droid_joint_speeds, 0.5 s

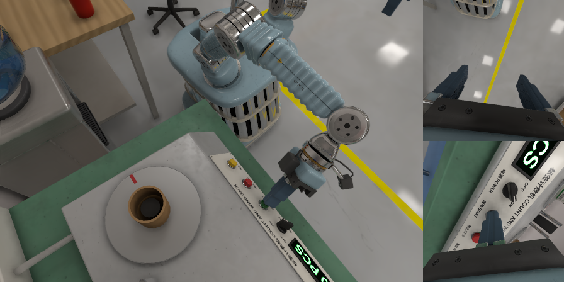R joints -3 29 -8 66 -64 85 143, 576 -483 813, -1 -73 -68, 63 -53 56, 0. L joints -21 7 0 79 -19 101 19, 425 203 892, 0 0 -100, 0 100 0, 94. Torso joints 255. Camera 593 -679 1390, -34 30 -89, 66 75 0

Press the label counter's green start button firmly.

[0.05, 0.00, -0.02, 0.05, 0.00, -0.09, 0.02, 1.00, 0.00, 0.01, 0.00, -0.01, 0.00, 0.00, 0.00, 0.00, 0.000]
